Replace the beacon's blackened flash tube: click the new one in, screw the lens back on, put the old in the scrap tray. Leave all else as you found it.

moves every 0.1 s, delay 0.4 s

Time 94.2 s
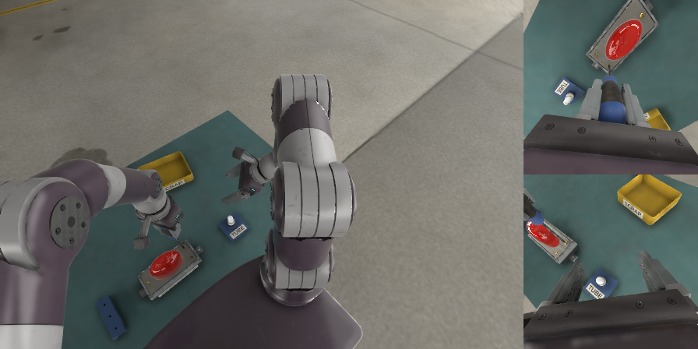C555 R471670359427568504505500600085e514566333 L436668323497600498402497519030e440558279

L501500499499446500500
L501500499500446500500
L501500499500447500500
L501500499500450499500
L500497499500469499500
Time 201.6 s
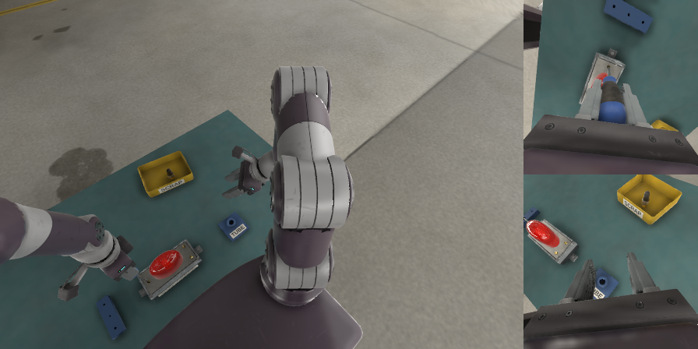C555 R471670359427568504506500600050e514564336 L414668297496600499419497559030e428550266

L498495516502449499500
L499497520502448499500
L504499522503448499500
L510499522503448499500
L515499521503447499500
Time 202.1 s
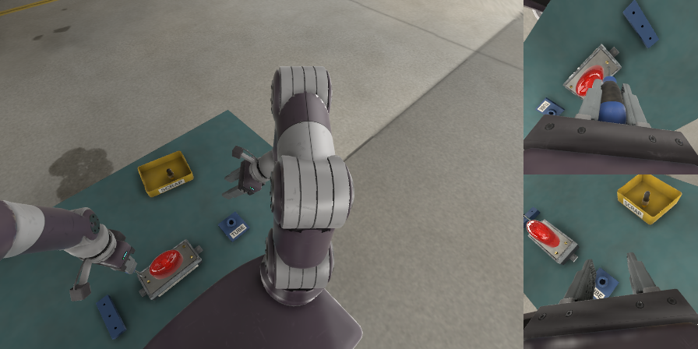C555 R471670359427568504506500600050e514564336 L414664299496600499401496512030e428548264

L518499520503447498500
L519499518502448498500
L520499518501448498500
L521499518502447498500
L521499516502447498500
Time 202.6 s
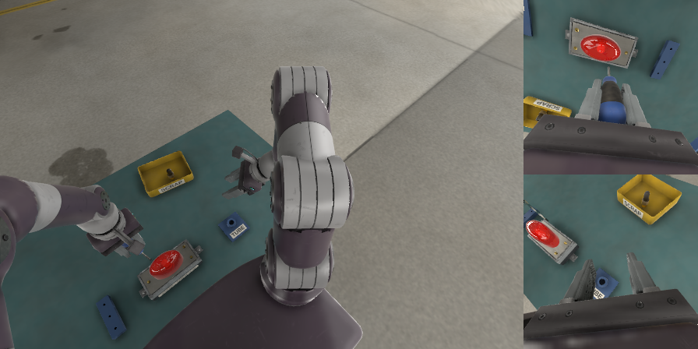C555 R471670359427568504506500600050e514564336 L417663311498600500437499422030e430551270

L521499512501447497500
L520500509501448497500
L516500504501448498500
L513500500500450498500
L508501498500461498500
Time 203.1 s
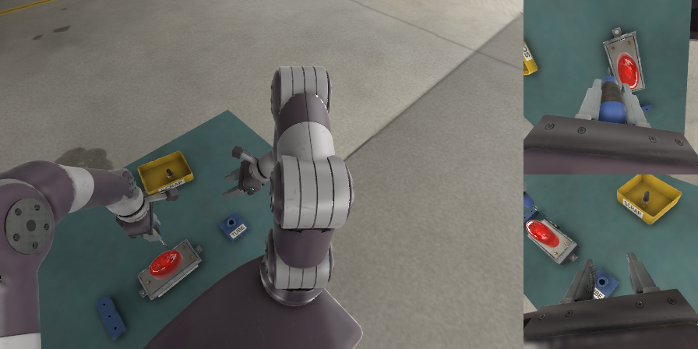C555 R471670359427568504506500600050e514564335 L429663321500600501532501405030e435554275

L504502499500474498500
L502501499500487499500
hold
hold
L499499498501500500500
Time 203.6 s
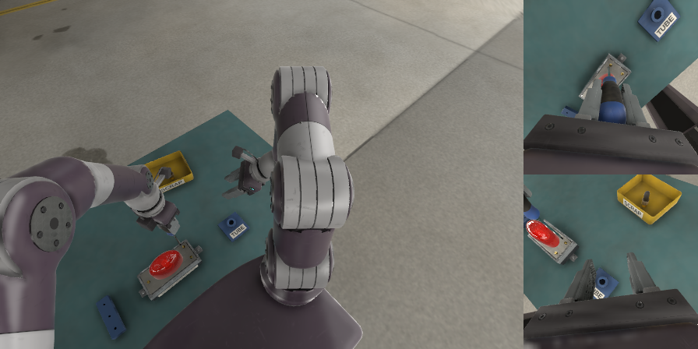C555 R471670359427568504506500600050e514564336 L437664324502600503594499467030e438555276

hold
L500500498
L500503498
L500506499499499500500
L500506499
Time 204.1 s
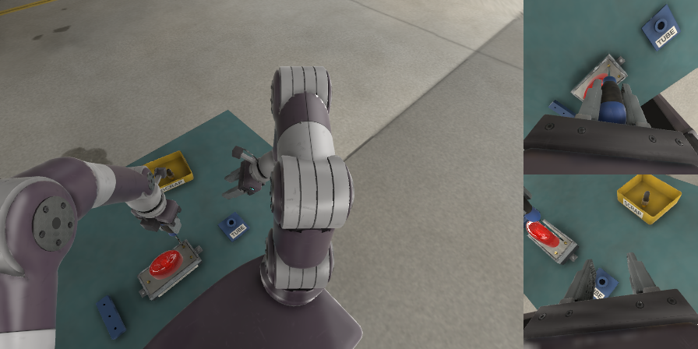C555 R471670359427568504506500600050e514564336 L437664324503600503598498479030e438555276

L500504498
L500503498
L500503498501513500500
L500503497501537500500
L501503497500552500500
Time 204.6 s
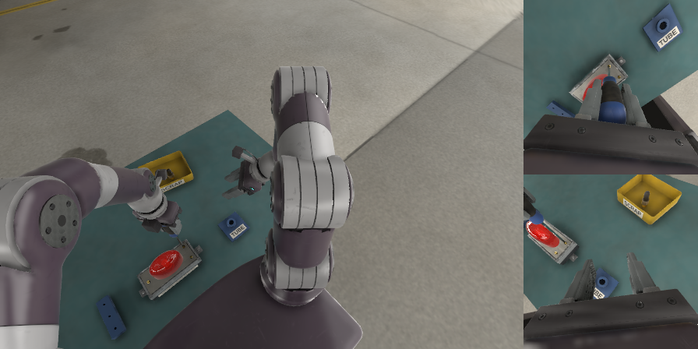C555 R471670359427568504506500600050e514564336 L437667324503600502598498480030e438556278

L501503498500557501500
L500503497500558500500
L500503497500558500500
L500503496500557500500
L499503496500557500500
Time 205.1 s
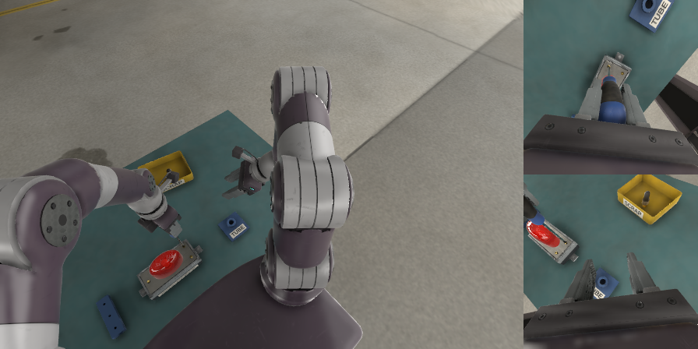C555 R471670359427568504506500600050e514564336 L437667324504600501578498438030e438557279

L499503496500558500500
L499503497499558500500
L498503497499558500500
L498503497500558500500
L498503497500558501500
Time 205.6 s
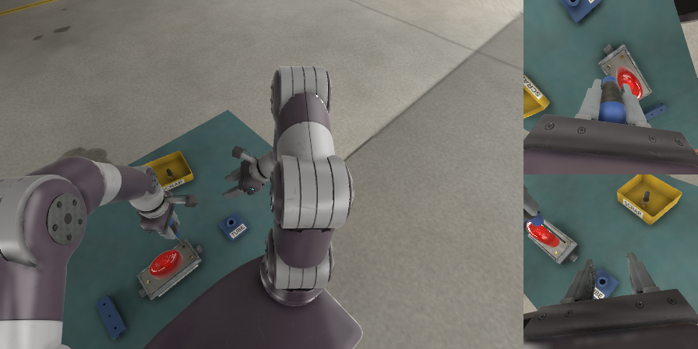C555 R471670359427568504506500600050e514564336 L437667323503600497481498402030e438558279

L498503498499558501500
L498503498499558501500
L498503498499558500500
L498503499499557500500
L498503499499557501500
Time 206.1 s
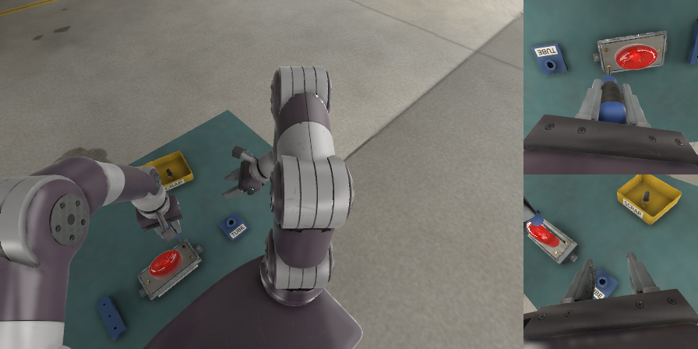C555 R471670359427568504506500600050e514564336 L437667323499600497404498472030e439557279

L499503499500558501500
L499503499500558501500
L499503500500558501500
L499502500499558501500
L499502500500545501500
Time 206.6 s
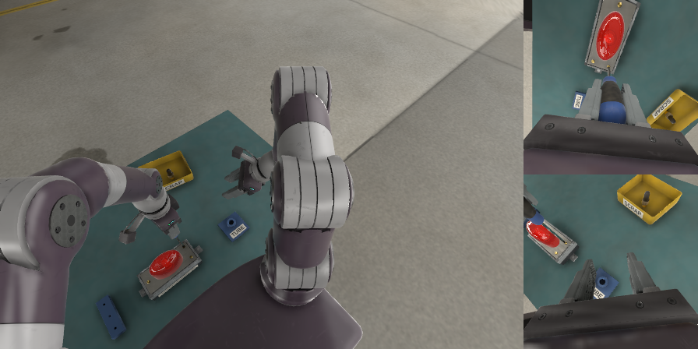C555 R471670359427568504506500600050e514564336 L436667323496600500431498572030e440557279

L499502499500521501500
hold
L499502498500501501500
hold
L499502498
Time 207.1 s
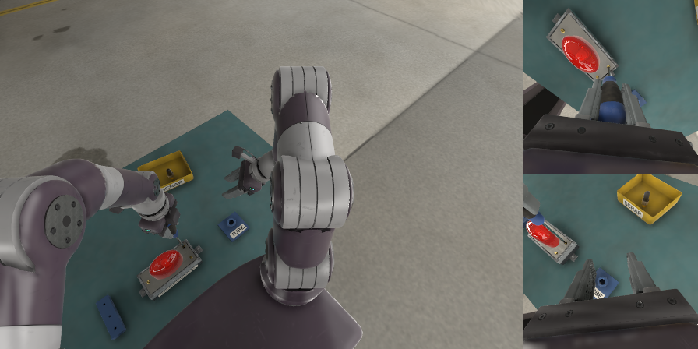C555 R471670359427568504506500600050e514564336 L436667324498600503525497597030e439556278

L499500498
L499497498
L499496498500487501500
L499496497500463501500
L500498496501448500500
L500499497501444500500
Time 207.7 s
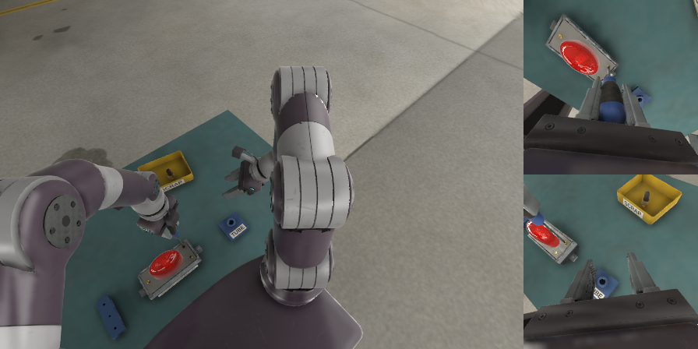C555 R471670359427568504506500600050e514564336 L436667324498600504530497595030e439556278

L500499497500443500500
L501499497500443499500
L501499497501443499500
L501499497500443500500
L501499498500443500500
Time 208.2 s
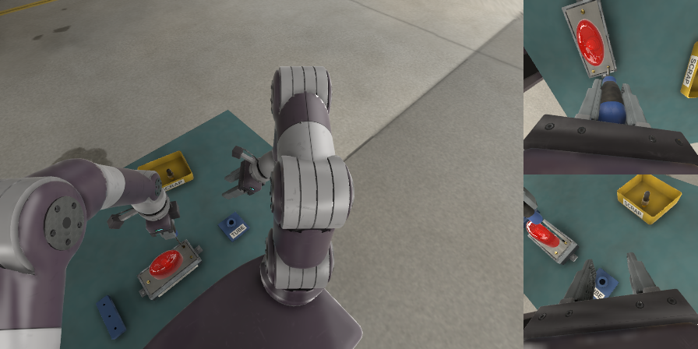C555 R471670359427568504506500600050e514564336 L436667323495600501463497593030e440556278

L502499498501443500500
L502500498501443499500
L502499498501443499500
L501499499500443500500
L501499499500443500500
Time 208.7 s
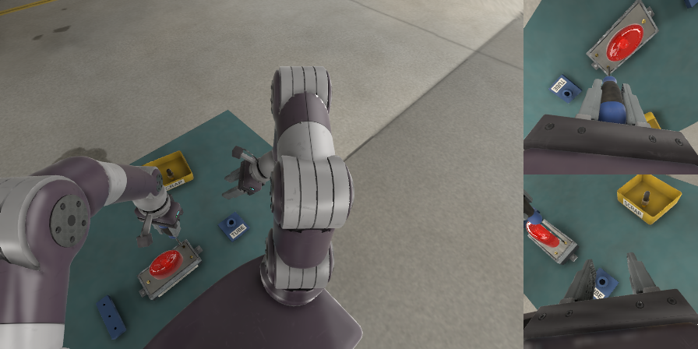C555 R471670359427568504506500600050e514564336 L436666322497600496401497510030e440557279

L502499500501443500500
L502499500501443500500
L501499500501443499500
L500499500501443499500
L499499500500443500500
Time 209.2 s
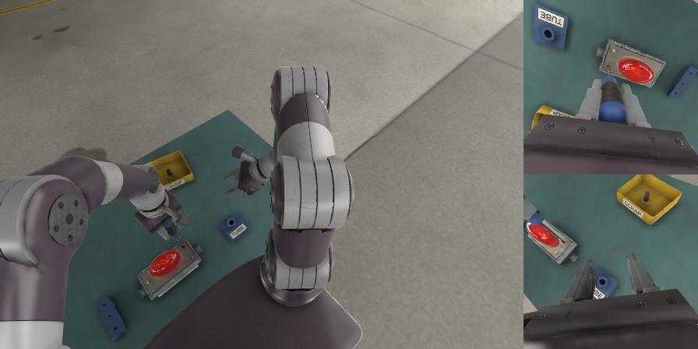C555 R471670359427568504506500600050e514564336 L437667322501600495445497416030e439557279

L499499501500443500500
L499499501501443500500
L499499500501443500500
L499500499500456500500
L500503499500479500500
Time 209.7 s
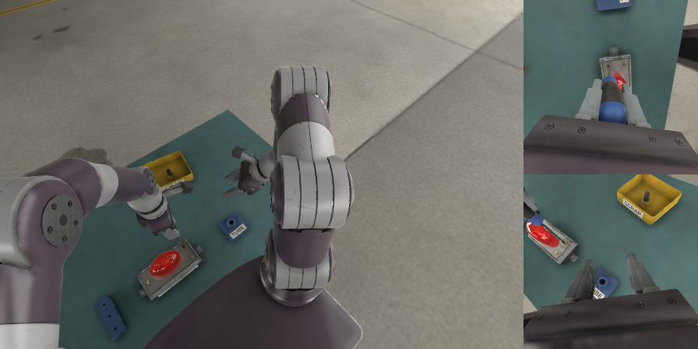C555 R471670359427568504506500600050e514564336 L438667323505600499549497413030e438557278

L500504499
hold
hold
L500502498500525500500
L500502497500549500500
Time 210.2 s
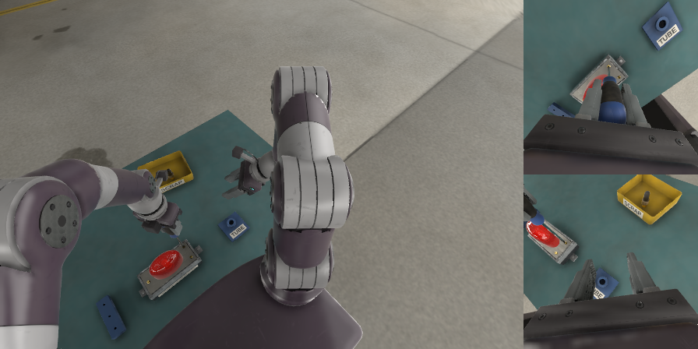C555 R471670359427568504506500600050e514564336 L437667324503600503598498478030e438557278

L500502496500557500500
L499502496500558500500
L499502496500559500500
L499502497500558501500
L499502497500558501500
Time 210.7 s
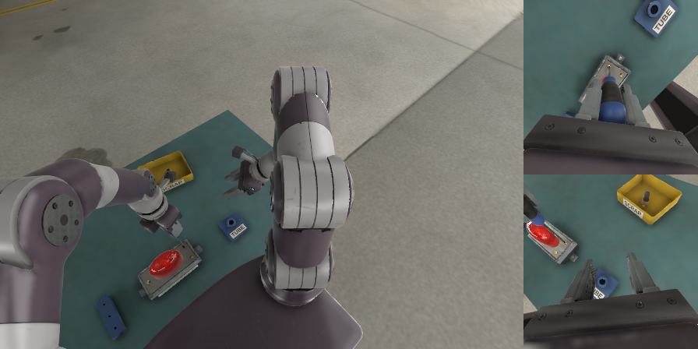C555 R471670359427568504506500600050e514564336 L437667324504600502584497446030e438557279

L499502497500558501500
L499502497500559501500
L499502497499559501500
L498502498499558501500
L498502498499558501500
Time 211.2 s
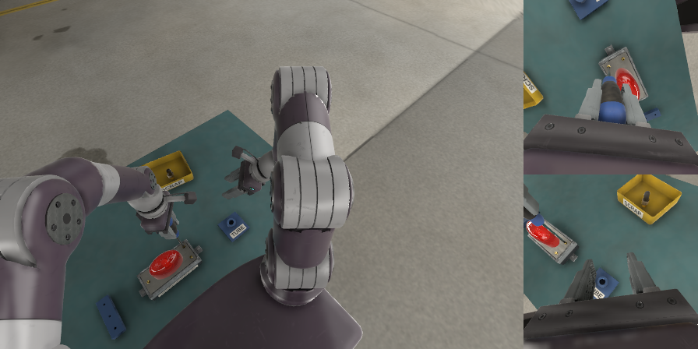C555 R471670359427568504506500600050e514564336 L437667323504600497491498400030e438558279

L498503498500558501500
L498503498500558501500
L498503499500559501500
L498503499499559501500
L498503499499558501500
